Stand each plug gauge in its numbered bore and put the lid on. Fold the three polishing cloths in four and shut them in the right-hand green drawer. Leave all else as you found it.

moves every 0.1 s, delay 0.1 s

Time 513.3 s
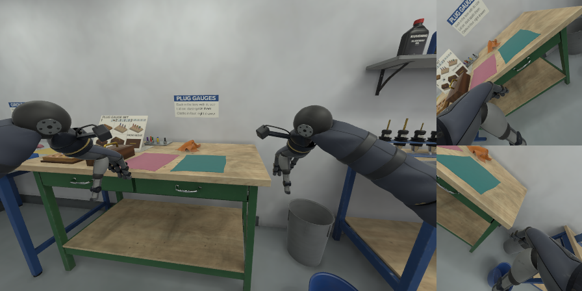C514 R551555358500600500512500599096t515488623i521606624m504606625r487607622l472604602e604547290 L423553348500600500488500401096t515512623i521394624m504394625r487393622l472396602e373554280 E507514

hold
E511502
E536507
E568514
E594519
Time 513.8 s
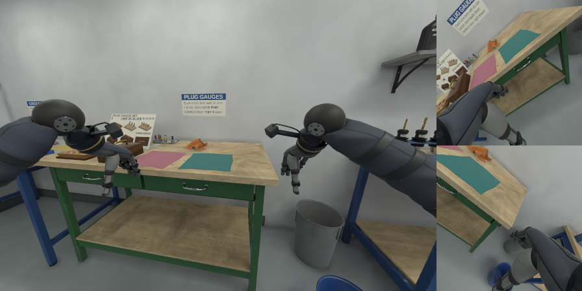C515 R561555353500600500520500598096t515488623i521606624m504606625r487607622l472604602e608547282 L433553353500600500480500402096t515512623i521394624m504394625r487393622l472396602e378554289 E511515

E601520
E586517
E555511
hold
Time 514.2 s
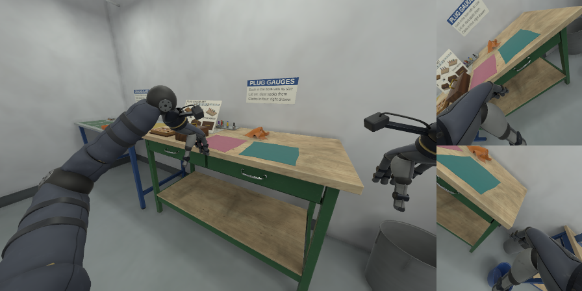C519 R605553320500600500556500583096t515488623i521606624m504606625r487607622l472604602e621545236 L486551369500600500444500417096t515512623i521394624m504394625r487393622l472396602e411552331 E534519

hold
hold
hold
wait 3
R500498500 L500498500
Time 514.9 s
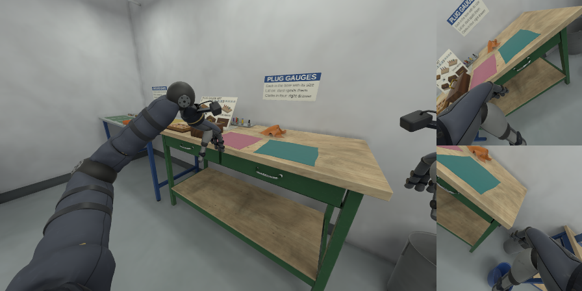C520 R610553314500600500561500579096t515488623i521606624m504606625r487607622l472604602e621545229 L495551370500600500439500421096t515512623i521394624m504394625r487393622l472396602e418551337 E537520

R500494500e500494500 L500494500e500494500
R500490500e500489500 L500489500e500489500
R500486499e500486500 L500486499e499485500
R500483499e500483500 L500483499e499483500
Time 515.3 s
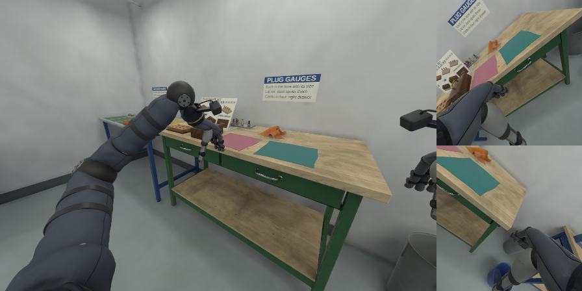C520 R610553314500600500561500579096t515488623i521606624m504606625r487607622l472604602e621545229 L495551370500600500439500421096t515512623i521394624m504394625r487393622l472396602e418552337 E537520

R500479500e500479500 L500480500e500480500
R500476500e499477500 L500477500e501478501
R500474500e499477501 L500474500e502478501
R500476500e499478501 L500475500e502478501
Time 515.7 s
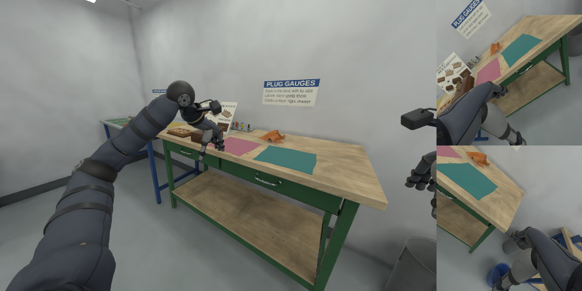C520 R611552314500600500561500579096t515488623i521606624m504606625r487607622l472604602e621545229 L495550370500600500439500421096t515512623i521394624m504394625r487393622l472396602e418552337 E537520

R500479500e500479500 L500479500e500479500
R500479500e500479500 L500479500e500479500
R500478500e500478500 L500478500e500479500
R500478499e500478500 L500478499e500478500
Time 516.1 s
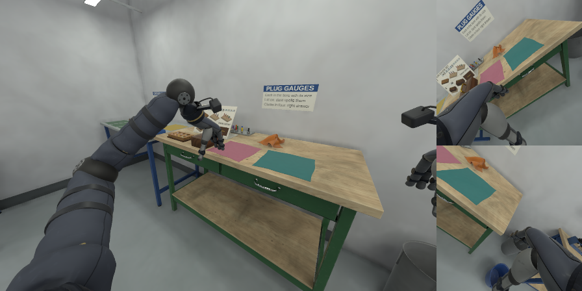C520 R611551314500600500561500579096t515488623i521606624m504606625r487607622l472604602e621545229 L495549370500600500439500421096t515512623i521394624m504394625r487393622l472396602e418552337 E537520

R500478499e500478500 L500478499e500478500
R500479500e500479500 L500479500e499479500
R500479500e500479500 L500479500e500479500
R500480500e500479500 L500480500e500479500
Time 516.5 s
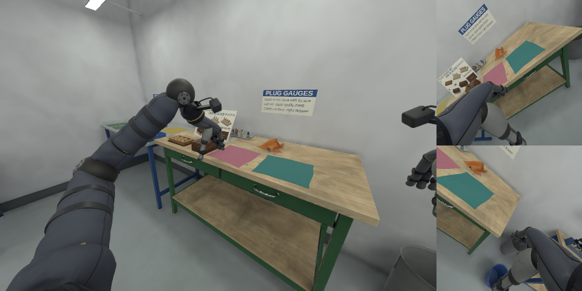C520 R610551314500600500561500579096t515488623i521606624m504606625r487607622l472604602e621545229 L495549370500600500439500421096t515512623i521394624m504394625r487393622l472396602e418552337 E537520

R500478500e500479500 L500478500e500479500
R500478500e500479500 L500478500e500479500
R500479500e500479500 L500480499e500479500
R500479499e500479500 L500479500e500479500
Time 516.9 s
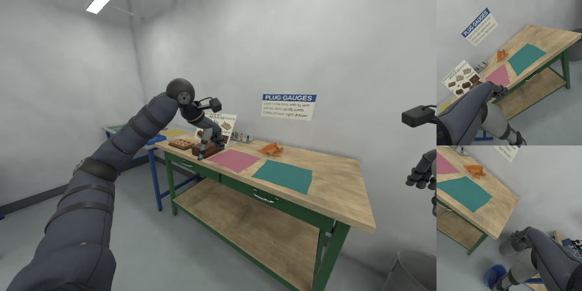C520 R610551314500600500561500579096t515488623i521606624m504606625r487607622l472604602e621545229 L495549370500600500439500421096t515512623i521394624m504394625r487393622l472396602e418552337 E537520

R500479499e500479500 L500479500e500479500
R500480500e500480500 L500479500e500479500
R500481500e500480500 L500481499e499480500
R500479500e500479500 L500479500e500479500
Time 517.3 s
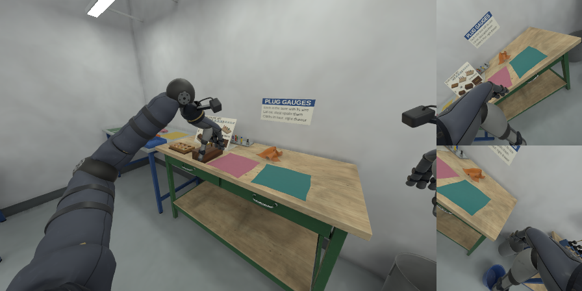C520 R610551314500600500561500579096t515488623i521606624m504606625r487607622l472604602e621545229 L495549370500600500439500421096t515512623i521394624m504394625r487393622l472396602e418552337 E537520

R500478500e500478500 L500478500e500478500
R500477500e500478500 L500477500e500478500
R500478500e500478500 L500478499e500478500
R500479499e500479500 L500479500e500479500
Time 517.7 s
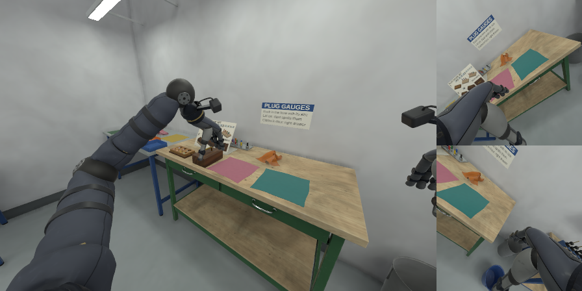C520 R611551314500600500561500579096t515488623i521606624m504606625r487607622l472604602e621545229 L495549370500600500439500421096t515512623i521394624m504394625r487393622l472396602e418552337 E537520

R500480499e500480500 L500480500e500480500
R500480500e500480500 L500481500e500480500
R500480500e500479500 L500480500e500480500
R500479500e500479500 L500479500e500479500
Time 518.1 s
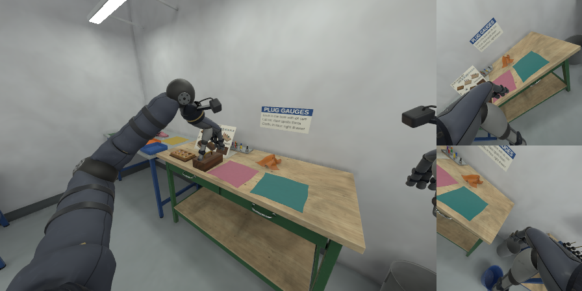C520 R610551314500600500561500579096t515488623i521606624m504606625r487607622l472604602e621545229 L495549370500600500439500421096t515512623i521394624m504394625r487393622l472396602e418552337 E537520

R500479500e500479500 L500478499e500479500
R500479500e500479500 L500479499e500479500
R500480499e500480500 L500480500e499479500
R500482499e501481499 L500482500e498480499
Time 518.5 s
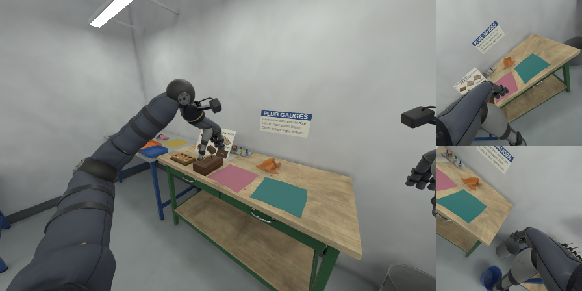C520 R610551314500600500561500579096t515488623i521606624m504606625r487607622l472604602e621545229 L495549370500600500439500421096t515512623i521394624m504394625r487393622l472396602e418552337 E537520

R500485500e501483499 L500485500e497482499
R500489500e501487499 L500489500e498487499
R500493500 L500493500e500492500
hold
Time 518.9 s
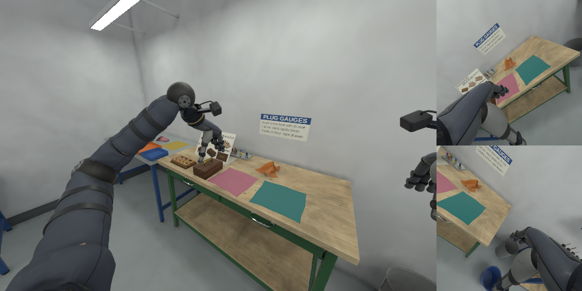C520 R611553314500600500561500579096t515488623i521606624m504606625r487607622l472604602e621545229 L495551370500600500439500421096t515512623i521394624m504394625r487393622l472396602e418552337 E537520

hold
hold
hold
hold
B501500503
